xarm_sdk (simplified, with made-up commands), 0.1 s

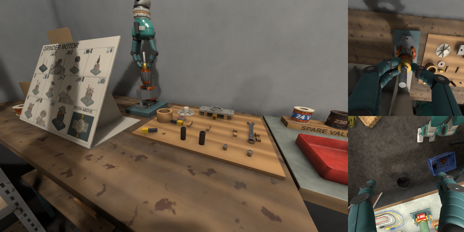R 305 -357 194, 0 0 -100, 0 100 0, 126, tips 0 -75 146, 12 74 147, -12 74 147. L 480 529 196, 0 3 -100, 36 -93 -2, 17, tips 0 16 144, 12 -18 146, -12 -17 146. Base. Head 44 23. Camera 174 65 194, 66 65 -39, 70 -71 0
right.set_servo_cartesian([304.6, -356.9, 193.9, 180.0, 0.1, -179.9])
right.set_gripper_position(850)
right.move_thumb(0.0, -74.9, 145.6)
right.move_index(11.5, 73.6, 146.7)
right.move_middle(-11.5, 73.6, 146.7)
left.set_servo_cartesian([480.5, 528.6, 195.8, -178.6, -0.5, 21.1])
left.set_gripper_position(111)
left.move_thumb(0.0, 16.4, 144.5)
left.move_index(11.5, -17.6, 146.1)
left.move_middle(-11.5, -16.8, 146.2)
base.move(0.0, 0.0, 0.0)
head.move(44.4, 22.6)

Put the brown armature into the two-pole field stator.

right.set_servo_cartesian([304.0, -357.2, 193.9, 179.9, 0.2, -179.9])
left.set_servo_cartesian([480.3, 528.9, 176.5, -178.3, -0.8, 21.1])
left.set_gripper_position(13)
left.move_thumb(0.0, -17.4, 124.6)
left.move_index(11.5, 9.9, 132.6)
left.move_middle(-11.5, 11.2, 132.3)
base.move(0.1, 0.0, 0.0)
